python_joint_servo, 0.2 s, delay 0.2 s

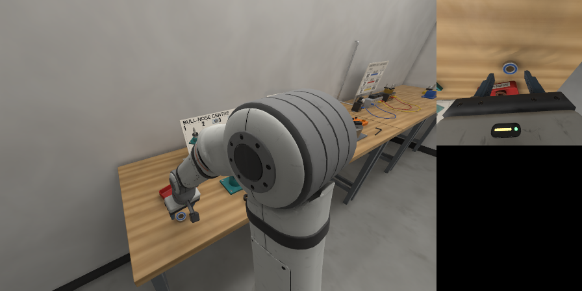R joints -22 7 132 1 24 -1, 454 162 54, 28 12 -95, -38 92 0, 66. Torso joints 455. Camera 10 129 609, 82 -20 -53, -24 -97 0
arm.servo_j([-0.389, 0.115, 2.300, 0.011, 0.414, -0.011])
arm.gripper.move(0.066)
torso.move(0.455)

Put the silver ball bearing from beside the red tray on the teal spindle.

arm.servo_j([-0.391, 0.129, 2.304, 0.015, 0.400, -0.017])
